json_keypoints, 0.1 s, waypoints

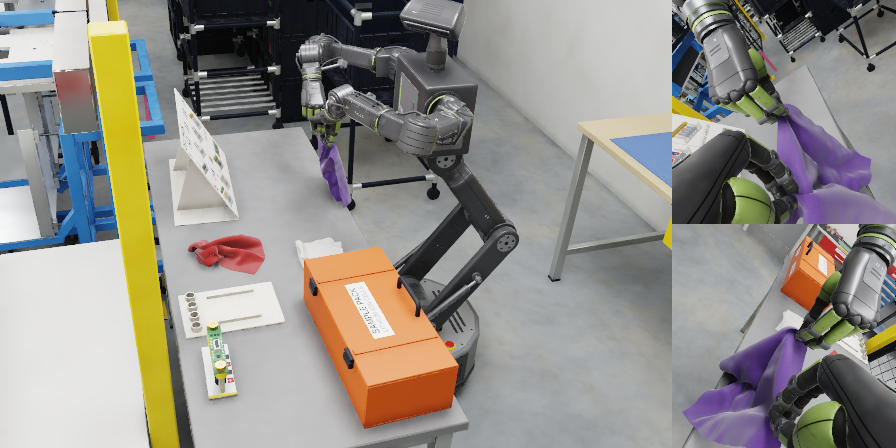R 373 -65 208, 0 0 -100, 10 100 0, 0, tips 17 47 121, 23 54 124, 7 53 124, -10 43 56, -22 42 51. L 373 78 216, -1 -1 -100, -22 98 -1, 0, tips 15 -45 123, 23 -56 125, 6 -55 124, -10 -43 56, -22 -42 51. Base. Camera 888 2026 1257, -23 -80 -55, -97 25 3
{"right": {"points": [372.2, -64.2, 328.2, 371.7, -74.6, 208.3, 373.6, -54.7, 208.2], "thumb": [16.9, 47.1, 121.4], "index": [23.0, 54.4, 124.4], "middle": [6.5, 53.3, 124.1], "ring": [-10.3, 43.4, 56.0], "little": [-21.9, 41.6, 51.0]}, "left": {"points": [374.2, 79.7, 335.7, 370.8, 87.8, 215.6, 375.1, 68.3, 215.9], "thumb": [15.4, -44.7, 122.5], "index": [22.7, -56.4, 124.5], "middle": [6.1, -55.1, 124.5], "ring": [-9.7, -43.1, 55.8], "little": [-22.0, -42.0, 50.9]}, "base": [0.0, 0.0, 0.000]}

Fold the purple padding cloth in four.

{"right": {"points": [408.7, -66.0, 309.2, 408.6, -76.8, 189.3, 410.6, -56.9, 189.2], "thumb": [17.7, 59.3, 115.8], "index": [21.2, 45.5, 120.7], "middle": [5.5, 45.8, 120.2], "ring": [-10.8, 43.7, 55.3], "little": [-21.3, 40.8, 51.3]}, "left": {"points": [408.9, 77.9, 314.5, 407.2, 86.2, 194.4, 411.4, 66.6, 194.7], "thumb": [17.6, -60.2, 115.1], "index": [21.5, -47.4, 121.4], "middle": [5.5, -46.2, 120.1], "ring": [-10.2, -42.6, 56.0], "little": [-21.4, -41.1, 51.4]}, "base": [-0.2, 0.0, 0.000]}
